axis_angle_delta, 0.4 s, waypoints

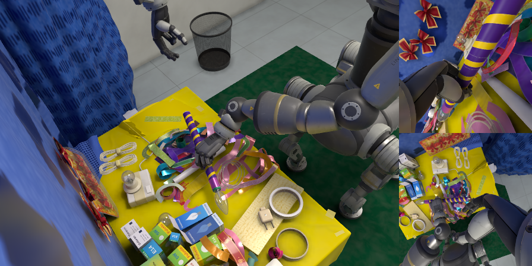R 618 -261 360, -26 78 -57, 34 -48 -81, 50, tips 13 8 105, 19 71 106, 5 70 105, -9 34 55, -18 32 50. L 686 -106 47, 30 22 -93, -95 19 -26, 0, tips 12 -34 103, 18 -43 104, 5 -41 103, -8 -37 47, -18 -35 43. Camera 950 385 879, -30 -56 -77, -80 59 -11

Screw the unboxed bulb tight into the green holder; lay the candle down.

right position: 0.0 0.0 0.0; gripper: 5.0; thumb: 0.0 0.0 0.0; index: 0.0 -0.1 0.0; middle: 0.0 0.0 0.0; ring: 0.0 0.0 0.0; little: 0.0 0.0 0.0
left position: -0.3 0.1 -2.5; rotation: 0.63 0.76 0.18 7.2; thumb: 0.0 -1.1 -0.4; index: -0.1 0.6 -0.2; middle: -0.1 0.3 -0.2; ring: 0.0 0.1 0.0; little: 0.0 0.0 0.0
